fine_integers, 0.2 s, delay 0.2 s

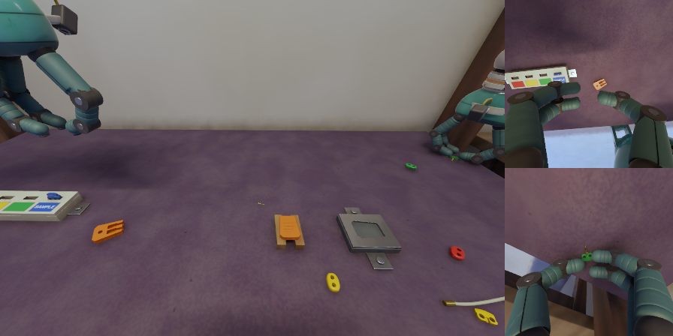R 568 -463 0, 0 0 -100, 83 56 0, 7, tips 0 -14 130, 12 12 131, -12 8 129. L 417 235 133, -1 0 -100, -17 -98 1, 22, tips 0 20 129, 12 -19 130, -12 -19 130. Base. Head 0 36. Camera 195 0 240, 81 0 -59, 0 -100 0
56828,-46263,44,-14755,-27660,-31,701,0,-1429,13019,1152,1195,13090,-1151,769,12942,41714,23499,13253,31236,-2732,-177,2167,0,2013,12916,1152,-1876,13042,-1151,-1851,13010,0,0,0,8,6287

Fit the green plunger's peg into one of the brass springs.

56832,-46250,40,-14756,-27656,-35,1071,0,-1684,13025,1152,1445,13089,-1152,1019,12942,41724,23479,13250,31236,-2732,-177,2197,0,2052,12837,1152,-1893,13041,-1151,-1878,13024,-4,-6,0,-1,6261
